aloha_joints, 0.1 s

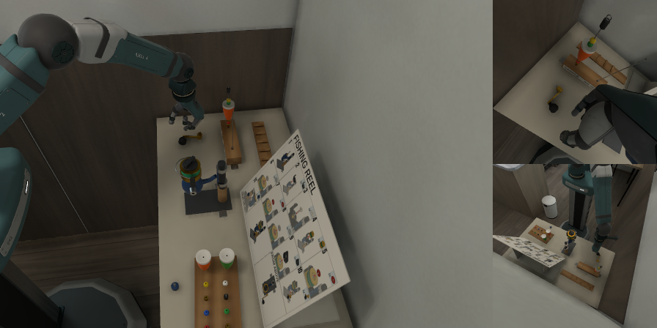R joints -42 58 74 45 47, 483 424 128, -57 9 -82, 82 -5 -57, 21, tips 15 22 124, 15 72 125, 6 44 75. Torso joints 737. Base. Camera 556 -442 973, 11 63 -77, 99 -12 4
[-0.728, 1.004, 1.294, 0.789, 0.822, 0.22, 0.015, 0.022, 0.124, 0.015, 0.072, 0.125, 0.006, 0.044, 0.075, 0.737, 0.000, 0.000, 0.000]

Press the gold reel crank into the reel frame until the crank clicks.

[-0.757, 1.173, 1.074, 0.879, 0.919, 0.22, 0.015, 0.021, 0.124, 0.015, 0.072, 0.125, 0.006, 0.044, 0.074, 0.737, 0.000, 0.000, 0.000]
